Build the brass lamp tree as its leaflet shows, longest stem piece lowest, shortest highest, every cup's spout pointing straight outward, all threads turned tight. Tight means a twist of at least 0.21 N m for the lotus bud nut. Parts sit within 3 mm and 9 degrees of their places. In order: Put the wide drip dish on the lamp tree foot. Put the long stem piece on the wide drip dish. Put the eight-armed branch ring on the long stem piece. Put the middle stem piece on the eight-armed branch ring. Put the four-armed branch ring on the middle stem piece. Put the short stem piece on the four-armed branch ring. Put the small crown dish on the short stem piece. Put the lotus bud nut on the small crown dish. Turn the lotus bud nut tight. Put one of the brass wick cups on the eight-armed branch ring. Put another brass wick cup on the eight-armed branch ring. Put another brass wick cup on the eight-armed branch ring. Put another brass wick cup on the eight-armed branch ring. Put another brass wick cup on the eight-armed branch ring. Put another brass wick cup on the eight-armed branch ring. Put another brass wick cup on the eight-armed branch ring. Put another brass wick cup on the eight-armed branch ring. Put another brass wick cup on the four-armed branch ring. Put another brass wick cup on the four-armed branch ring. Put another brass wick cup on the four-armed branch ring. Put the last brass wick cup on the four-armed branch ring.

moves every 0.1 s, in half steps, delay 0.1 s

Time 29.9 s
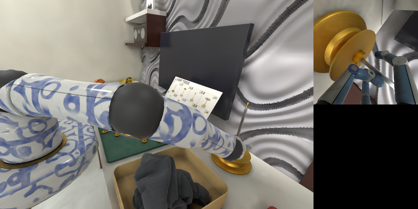C522 R588597375554551567539414534048t500529602i529516646m470516647e490523303

Re502502501
hold
hold
hold
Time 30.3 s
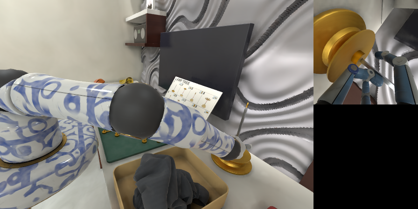C522 R588597376555550567538414533048t500528602i529517646m470517647e490523303

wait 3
R500498500
hold
R500498500
hold
hold
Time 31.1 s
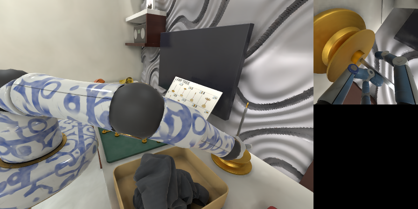C522 R588597376555550567538414533048t500528602i529517646m470517647e490523303

Ri491495500m508495500
Ri491495502m509495502
Ri491495502m509495502
Ri491495502m509495502
Ri489494500m511494500
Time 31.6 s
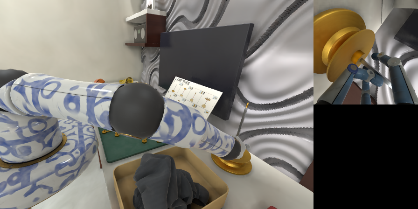C522 R588597376555550567538414533033t500528602i519511649m480511649e490523303

Ri488493498m512493498
Rm510494497
hold
hold
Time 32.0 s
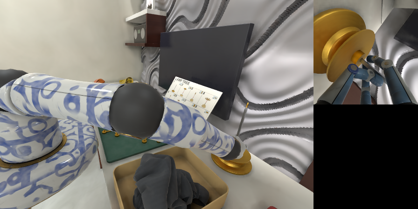C522 R588597376555550567538414533015t500528602i508505647m492505647e490523303

R497500501
R494500500
R490498499m502499499
R488498498t500500499m504498499
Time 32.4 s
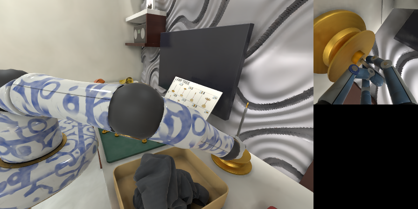C522 R587597375555550566538414533016t500528602i508504647m490506648e490523302

R486498497i499500500m507496497
R486500497m512493494
R486500497m515491491
R484498496t500500501
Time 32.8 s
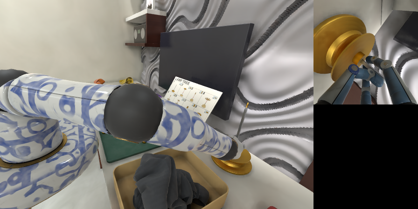C522 R585597375555550566538414533019t500528601i507504647m486509651e489523299

R482498496
R480498495
R482498496
R482498498
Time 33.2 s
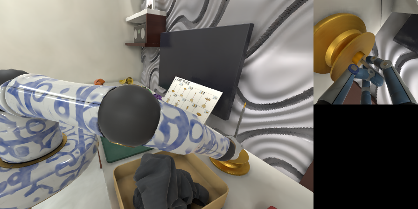C522 R583597374555550566538414533017t500528602i507504647m488508649e488523297

R484498498t500500499
R484500497
R482500496t500500499
R482498498
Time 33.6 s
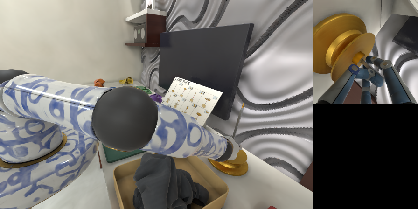C522 R581597374555550566538414533018t500528601i507504647m488508650e487523294

R482498498
R480498495t500500501
R480498495
R482498498
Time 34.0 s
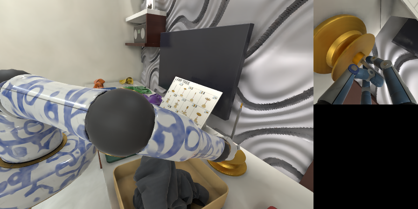C522 R578597373555550566538414533018t500528602i507504647m488508649e486523292

R485498499t500500501
hold
Rt500500499
Rt500500498
hold
